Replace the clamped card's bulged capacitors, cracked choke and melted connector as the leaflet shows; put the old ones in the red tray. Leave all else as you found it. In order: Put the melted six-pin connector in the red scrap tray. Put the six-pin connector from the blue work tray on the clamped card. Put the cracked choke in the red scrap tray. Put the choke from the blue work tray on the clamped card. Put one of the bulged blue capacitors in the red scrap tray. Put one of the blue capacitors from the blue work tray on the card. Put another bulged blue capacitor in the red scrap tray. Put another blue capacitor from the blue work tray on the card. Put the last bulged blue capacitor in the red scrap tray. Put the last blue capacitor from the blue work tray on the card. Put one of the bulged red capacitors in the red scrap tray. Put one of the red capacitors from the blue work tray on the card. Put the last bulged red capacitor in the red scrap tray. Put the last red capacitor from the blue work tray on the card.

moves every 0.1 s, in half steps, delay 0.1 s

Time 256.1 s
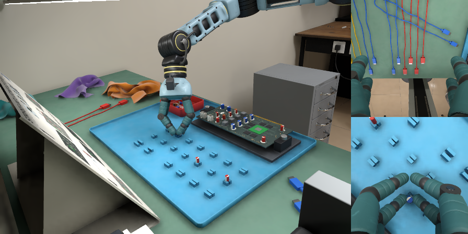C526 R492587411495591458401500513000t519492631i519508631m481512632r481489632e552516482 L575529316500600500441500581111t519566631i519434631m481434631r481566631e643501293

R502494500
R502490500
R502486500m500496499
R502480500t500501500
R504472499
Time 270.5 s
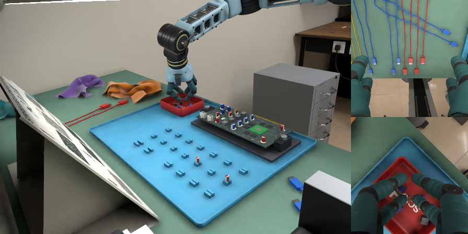C526 R498584466506591542599500487007t519488631i519511631m481512631r481488631e555515487 L575529316500600500441500581111t519566631i519434631m481434631r481566631e643501293

hold
R504488499r500499500
R504474497
R504458487
R504448471
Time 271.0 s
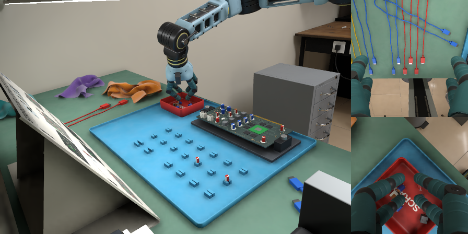C526 R498582466506591542599500487011t519486631i519514631m481514631r481486631e555515487 L575529316500600500441500581111t519566631i519434631m481434631r481566631e643501293

R504446441
R507450412e470490460
R509464384
R511476365
R513488355
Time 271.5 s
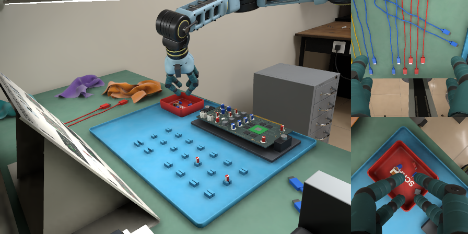C526 R498574453505591542599500487011t519486631i519514631m481514631r481486631e552513483 L575529316500600500441500581111t519566631i519434631m481434631r481566631e643501293

R512494349
R514498347
R514498347
R514498347
R514498347
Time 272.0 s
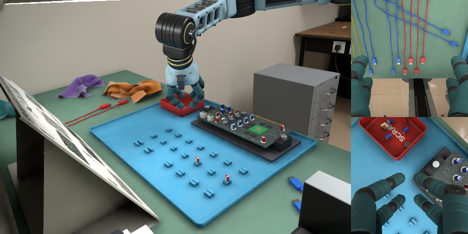C526 R500573424506591542599500487011t519486631i519514631m481514631r481486631e544514465 L575529316500600500441500581111t519566631i519434631m481434631r481566631e643501293

R514498347
R514500349
R515514357
R513528369
R513544397
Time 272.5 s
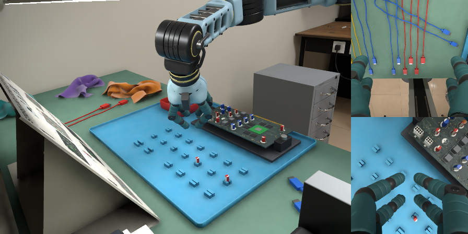C526 R502574396506590542599499487011t519486631i519514631m481514631r481486631e542516439 L575529316500600500441500581111t519566631i519434631m481434631r481566631e643501293

R508550426
R507542459
R503528479
R501514494
R502508500
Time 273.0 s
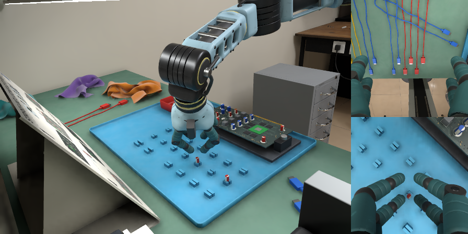C526 R503581384506591542599499487011t519486631i519514631m481514631r481486631e547520421 L575529316500600500441500581111t519566631i519434631m481434631r481566631e643501293

hold
hold
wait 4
R503498504
R503498506
hold
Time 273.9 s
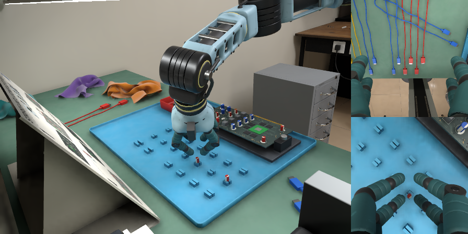C526 R503582384506591542599500487011t519486631i519514631m481514631r481486631e547520421 L575529316500600500441500581111t519566631i519434631m481434631r481566631e643501293

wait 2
R504498501
hold
R504500501
R502506502
R502514502
R502520502
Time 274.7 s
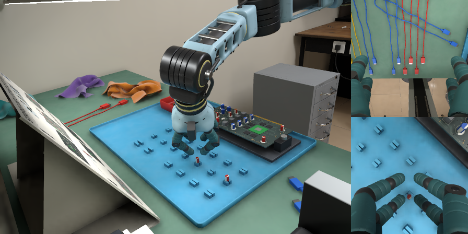C526 R503582384506591542599500487011t519486631i519514631m481514631r481486631e547520422 L575529316500600500441500581111t519566631i519434631m481434631r481566631e643501293

R502520502
R502516502
R502510502
R504506501
hold
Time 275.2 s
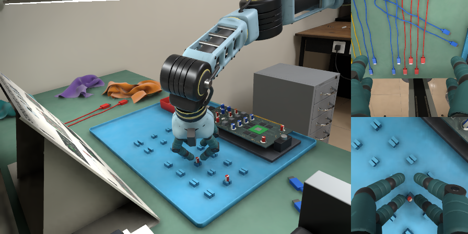C526 R503586384506591542599500487011t519486631i519514631m481514631r481486631e547522420 L575529316500600500441500581111t519566631i519434631m481434631r481566631e643501293

hold
hold
R503500504t500505500i500496500m500496500r500504500
hold
Rt500505500i500496500m500495500r500504500
Rt500505500i500496500m500495500r500504500
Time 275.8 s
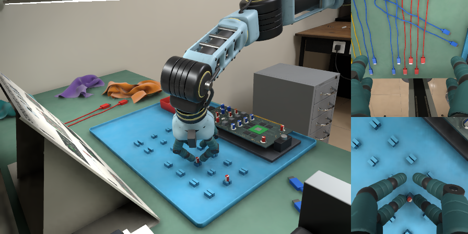C526 R503587384506591542599500487005t519490631i519511631m481512631r481488631e548522420 L575529316500600500441500581111t519566631i519434631m481434631r481566631e643501293

Rt500505500i500496500m500501500r500500501
Ri500496500m500501500r500499500
R504496501t500501500i500499500m500498499r500502499
R504494501t500501499i500498499m500495499r500504499
R504490501t500502499r500505499
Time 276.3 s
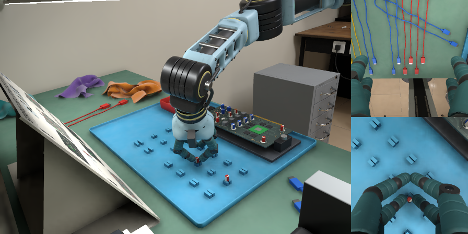C526 R503587384506591542599500487000t519494631i519508631m481511631r481489631e548522420 L575529316500600500441500581111t519566631i519434631m481434631r481566631e643501293

R502486502
R502480502
R502474502
R504470501
R504472501
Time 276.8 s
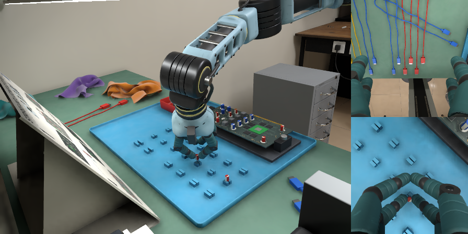C526 R503584384506591542599500487000t519495631i519508631m481510632r481490632e547521421 L575529316500600500441500581111t519566631i519434631m481434631r481566631e643501293

R504478501
R503486504
hold
hold
hold
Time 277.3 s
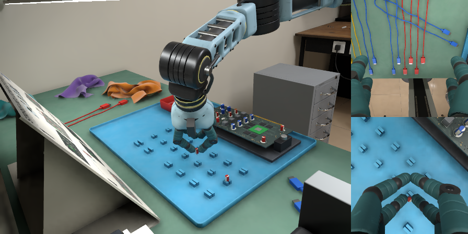C526 R503581384506591542599500487000t519495631i519508631m481510632r481490632e546519422 L575529316500600500441500581111t519566631i519434631m481434631r481566631e643501293

hold
R508482511500480500500
R511466523500458500500
R515456536500428500500
R518458544500406500500
R520470548500392500500
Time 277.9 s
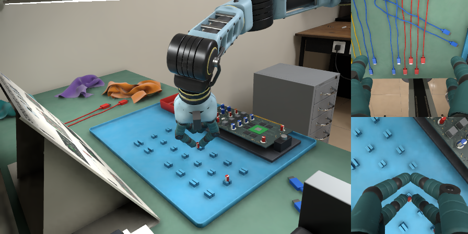C526 R504577386498591542600500504000t519495631i519508631m481510632r481490632e544517429 L575529316500600500441500581111t519566631i519434631m481434631r481566631e643501293

R520480546502384500500
R520488544502382498500
R519492540502382498500
R521496538502382498500
R521498536500382500500
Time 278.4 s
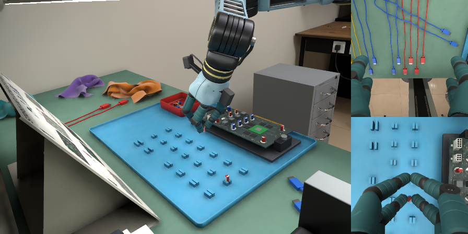C526 R506573394470591530571500570000t519495631i519508631m481510632r481490632e542513452 L575529316500600500441500581111t519566631i519434631m481434631r481566631e643501293

R523498533500380500500
R524498531500380500500e537486614
R526498531500380500500
R528498531500380498500
R528498531500380498500
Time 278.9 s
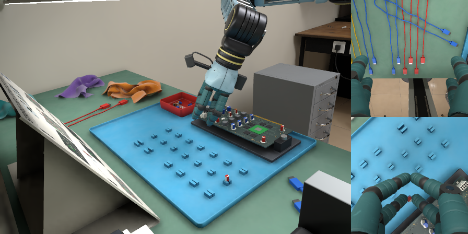C526 R509573400458591501501500600000t519495631i519508631m481510632r481490632e547511474 L575529316500600500441500581111t519566631i519434631m481434631r481566631e643501293

R530500532500380500500
R533500536500380500500
R535498540498382500500
R536498546498382500500
R539498549498384500500
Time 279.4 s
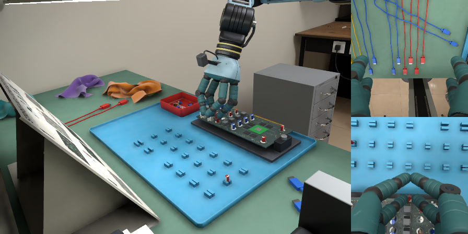C526 R515573406470591471430499571000t519495631i519508631m481510632r481490632e559511492 L575529316500600500441500581111t519566631i519434631m481434631r481566631e643501293

R540504555498400498500
R537510554498420498500
R530512540498448498500
R517510524
R509508511
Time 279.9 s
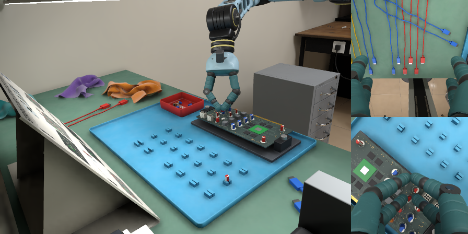C526 R523574415492590458402500517000t519495631i519508631m481510632r481490632e568511501 L575529316500600500441500581111t519566631i519434631m481434631r481566631e643501293

hold
hold
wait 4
R502498498
hold
hold
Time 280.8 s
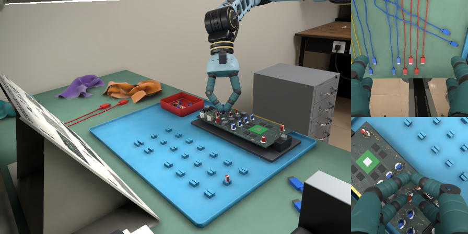C526 R524575416495590458401500512000t519495631i519508631m481510632r481490632e569511502 L575529316500600500441500581111t519566631i519434631m481434631r481566631e643501293

hold
R502504500
R504510499
R504516499
R504516499
R502514500
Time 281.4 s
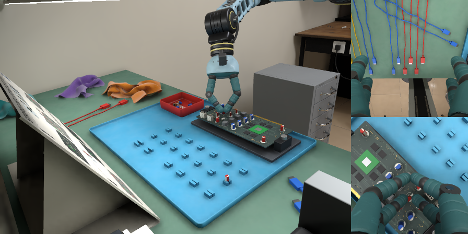C526 R524577416495590458401500512000t519495631i519508631m481510632r481490632e569511501 L575529316500600500441500581111t519566631i519434631m481434631r481566631e643501293

R502510500
R502508500
R502506500
hold
R504504499
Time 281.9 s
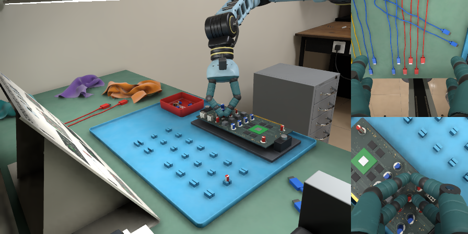C526 R524579416495590458401500512000t519495631i519508631m481510632r481490632e568511501 L575529316500600500441500581111t519566631i519434631m481434631r481566631e643501293

hold
R504504499
hold
R502502500
hold
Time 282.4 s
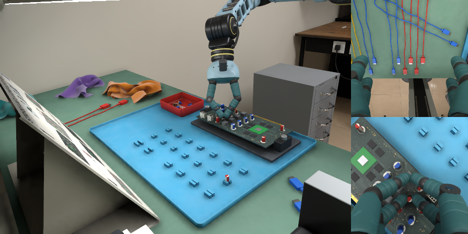C526 R524580416495590458401500512000t519495631i519508631m481510632r481490632e568511501 L575529316500600500441500581111t519566631i519434631m481434631r481566631e643501293

hold
R502496500
R502494500
R502490500
R502490500
hold
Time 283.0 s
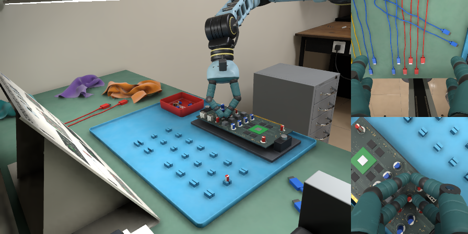C526 R524579416495590458401500512000t519495631i519508631m481510632r481490632e568511501 L575529316500600500441500581111t519566631i519434631m481434631r481566631e643501293

hold
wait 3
R502500500
R502502502
R504504501
R504504499
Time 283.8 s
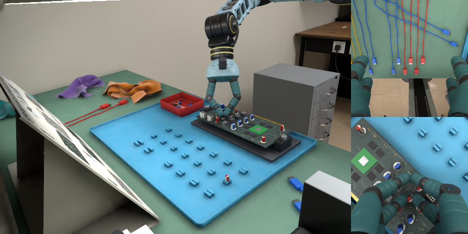C526 R524579416495590458401500512000t519495631i519508631m481510632r481490632e568511501 L575529316500600500441500581111t519566631i519434631m481434631r481566631e643501293

R504504499
hold
R502502500
R502502500
hold
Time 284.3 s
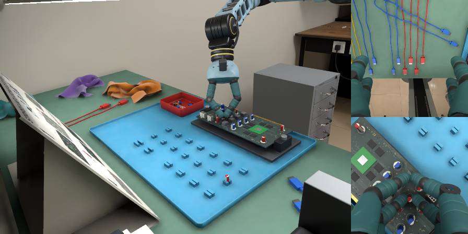C526 R524580416495590458401500512000t519495631i519508631m481510632r481490632e568511501 L575529316500600500441500581111t519566631i519434631m481434631r481566631e643501293

hold
hold
R502500500
hold
R502502500
hold
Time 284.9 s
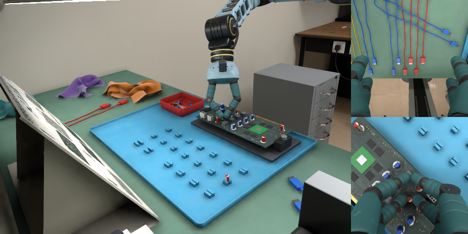C526 R524580416495590458401500512000t519495631i519508631m481510632r481490632e568511501 L575529316500600500441500581111t519566631i519434631m481434631r481566631e643501293

hold
R504500499
Rt500499500i500499500m500498499r500502499
Rt500494500i500503500m500501499r500499499
Rt500492500i500505500m500503499r500496499
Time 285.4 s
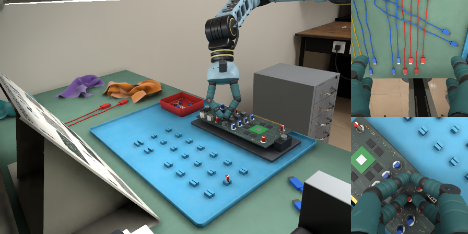C526 R524580416495590458401500512000t519494631i519508631m481511632r481490632e568511501 L575529316500600500441500581111t519566631i519434631m481434631r481566631e643501293

Rt500493500i500505500m500504500
Ri500504500r500497500
Rm500503500
Rm500503500
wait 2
R502490500
R502482500m500499500
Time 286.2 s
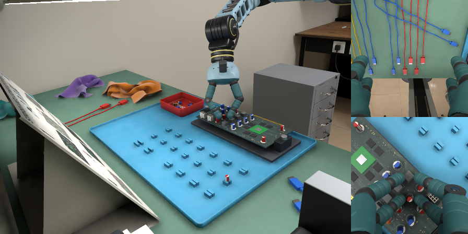C526 R524581416495590458401500512012t519486631i519514631m481515631r481486631e568511501 L575529316500600500441500581111t519566631i519434631m481434631r481566631e643501293

R502474500
R504470501
R511466505
R520466512
R535474524
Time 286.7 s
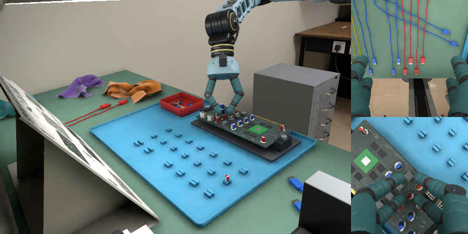C526 R524577416495590458401500512012t519486631i519514631m481514631r481486631e569511502 L575529316500600500441500581111t519566631i519434631m481434631r481566631e643501293

R549482534e548502530 Le500500500
R551498536502502500500e550504530
R547510532
R531516520
R520514512
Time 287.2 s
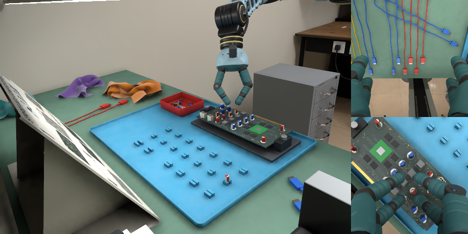C526 R531574422494591458401500513012t519486631i519514631m481514631r481486631e577511507 L575529317500600500441500581111t519566631i519434631m481434631r481566631e643501293

R509510505
hold
hold
hold
hold
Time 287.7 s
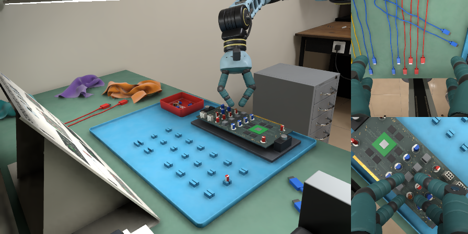C526 R533576423495591458401500513012t519486631i519514631m481514631r481486631e579511508 L575529316500600500441500581111t519566631i519434631m481434631r481566631e643501293

R502508500
R502516500
R502520500
R502518500
R502514500
R504510499
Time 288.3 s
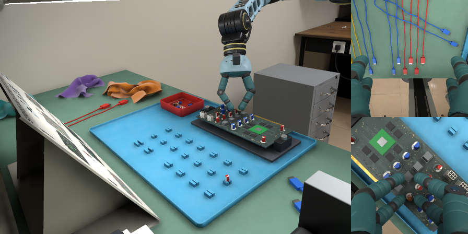C526 R533579423495591458401500513012t519486631i519514631m481514631r481486631e579511508 L575529316500600500441500581111t519566631i519434631m481434631r481566631e643501293

R504506499
R504504499
hold
hold
hold
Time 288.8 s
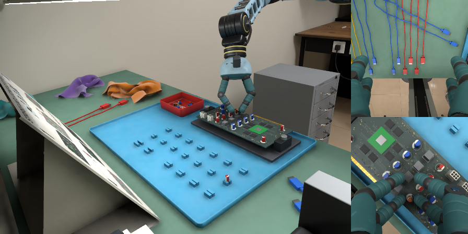C526 R533580423495591458401500513012t519486631i519514631m481514631r481486631e578511507 L575529316500600500441500581111t519566631i519434631m481434631r481566631e643501293

Rt500505500i500495500m500496500r500505500
hold
Rt500505500i500495500m500496500r500505500
Rt500505500i500495500m500496500r500505500
Rt500505500i500495500m500501500r500500499
Rt500501499i500498499m500498499r500503499
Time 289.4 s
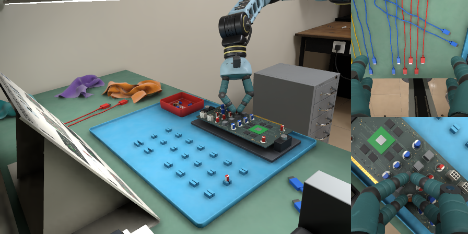C526 R533580423495591458401500513000t519493631i519508631m481511631r481490632e578511507 L575529316500600500441500581111t519566631i519434631m481434631r481566631e643501293

R502498500t500500499m500497499
R502496500
R502490500i500499499r500503499
R502486500
R502480500
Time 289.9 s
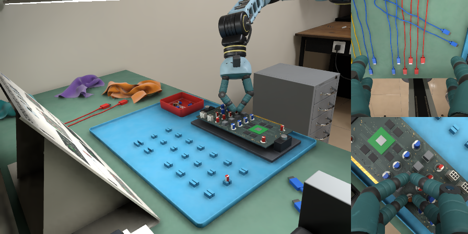C526 R533580423494591458401500513000t519493631i519507631m481511631r481490631e578511507 L575529316500600500441500581111t519566631i519434631m481434631r481566631e643501293

R502474500
R502470500
R502472500
R504478499
hold
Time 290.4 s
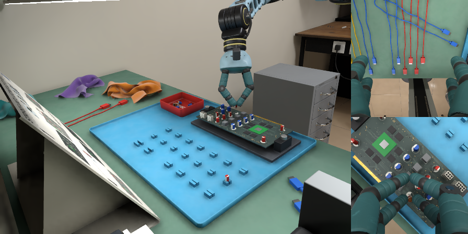C526 R533575423494591459401500513000t519493631i519507630m481511631r481490631e579511508 L575529316500600500441500581111t519566631i519434631m481434631r481566631e643501293

hold
hold
hold
R489492511
R473488526
R452488547
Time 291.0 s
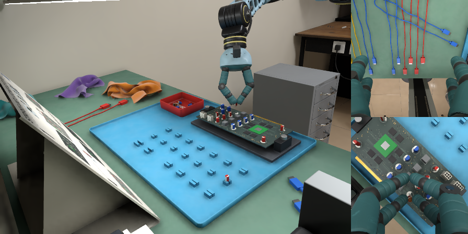C526 R533574424495591459401500513000t519493631i519507630m481511631r481490631e580510508 L575529316500600500441500581111t519566631i519434631m481434631r481566631e643501293

R432492563
R417496577
R407496587e489508491
R401498592
R399498594
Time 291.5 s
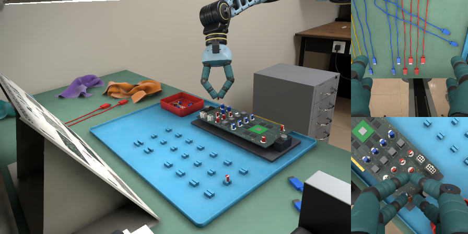C526 R520573435495591458401501513000t519493631i519507630m481511631r481490631e580510508 L575529316500600500441500581111t519566631i519434631m481434631r481566631e643501293

R401506592500500502500
R407514587
R423530573
R441540556
R464534535
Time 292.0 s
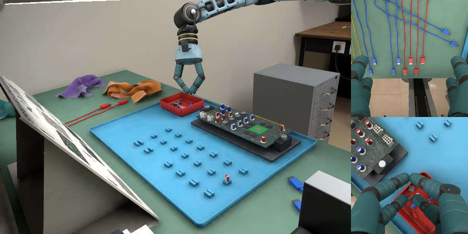C526 R502575452495590458401501513000t519493631i519507630m481511631r481490631e574511505 L575529316500600500441500581111t519566631i519434631m481434631r481566631e643501293

hold
hold
hold
hold
hold
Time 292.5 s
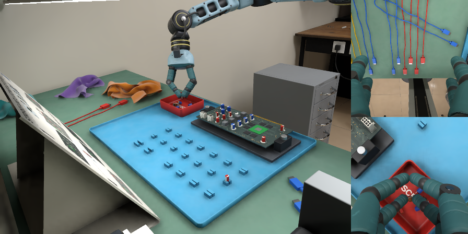C526 R497579456494591458401500513000t519493631i519507630m481511631r481490631e571511503 L575529316500600500441500581111t519566631i519434631m481434631r481566631e643501293

R504510499
R504520499
R504526499
R502526500
hold
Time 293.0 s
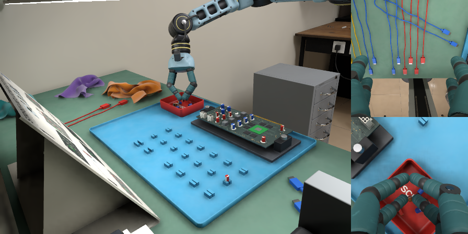C526 R497582456494591458401500513000t519493631i519507630m481511631r481490631e570512503 L575529316500600500441500581111t519566631i519434631m481434631r481566631e643501293

hold
Rt500499500i500501500m500499499r500501499
Rt500495500i500504500m500501499r500498499
Rt500494501i500506501m500503500r500496500
Rt500495500r500496500
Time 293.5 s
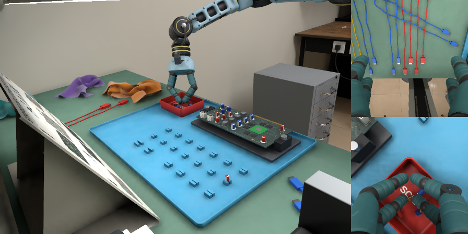C526 R497584456494591458401500513003t519490631i519509630m481512631r481489631e570512502 L575529316500600500441500581111t519566631i519434631m481434631r481566631e643501293

Rt500497500
Ri500502500
R504488499
R504474497
R506458487
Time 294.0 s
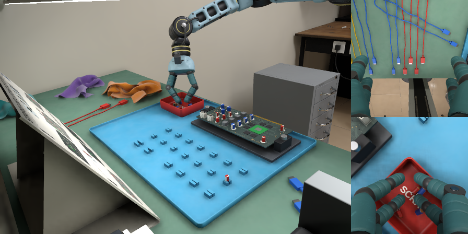C526 R497583456494591458401500513011t519486631i519514631m481514631r481486631e570512502 L575529316500600500441500581111t519566631i519434631m481434631r481566631e643501293

R508446469
R514444438
R520450407
R526464378
R530478359
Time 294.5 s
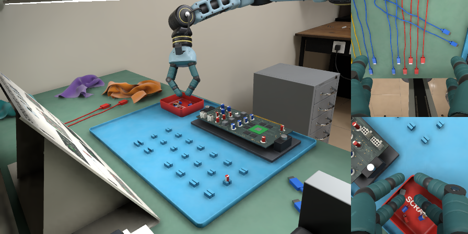C526 R499574447494591459401500513012t519486631i519514631m481514631r481486631e570511503 L575529316500600500441500581111t519566631i519434631m481434631r481566631e643501293

R532490348
R534496344
R536498342e440498445
R536496342e437494436 Le502496500
R536496344
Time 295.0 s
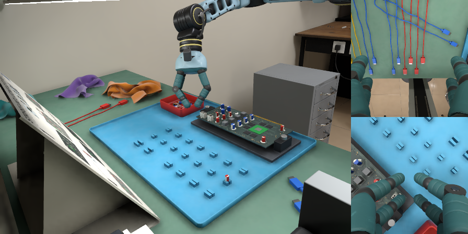C526 R504573418495591459401500513012t519486631i519514631m481514631r481486631e562511496 L575529316500600500441500581111t519566631i519434631m481434631r481566631e643501293

R534496344
R534498344
R534498344
R534498342e443494389 Le500500500
R534500344e448494382
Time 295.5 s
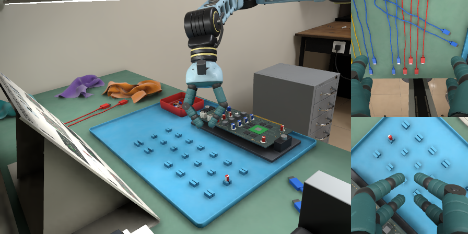C526 R510573389495591459401500513012t519486631i519514631m481514631r481486631e550511480 L575529316500600500441500581111t519566631i519434631m481434631r481566631e643500293

R533512350e458498378
R530526363e468508383
R526542392e479516402
R520550423e488522425
R512542454e493516450
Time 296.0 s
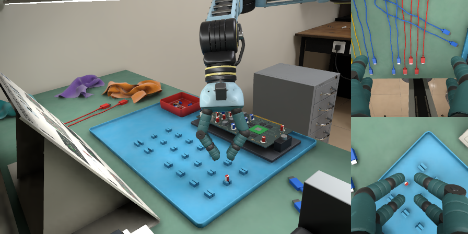C526 R515576365495591459401500513012t519486631i519514631m481514631r481486631e542511459 L575529316500600500441500581111t519566631i519434631m481434631r481566631e643500293

R507530479
hold
R500506500
hold
hold
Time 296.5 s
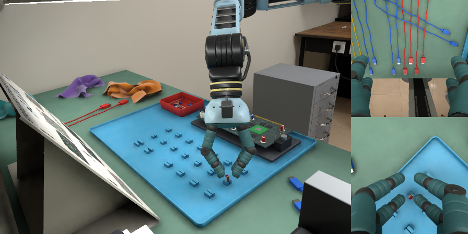C526 R516582359495591458401500513012t519486631i519514631m481514631r481486631e542513453 L575529316500600500441500581111t519566631i519434631m481434631r481566631e643500293

R502500500
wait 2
R502508502500498500500
R500516502500496500500
R500520502
R500520502
